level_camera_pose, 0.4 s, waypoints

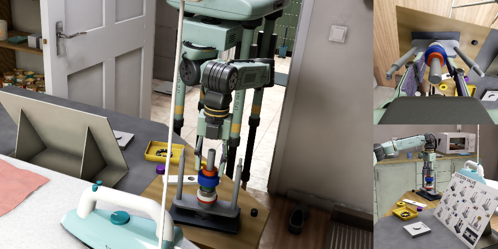R 110 592 1004, 0 100 0, -98 0 20, 49. Camera 760, 3 43 90, 100 -8 0
R527648501500600500402500520049

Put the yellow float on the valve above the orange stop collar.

R529645519500600501402500520065
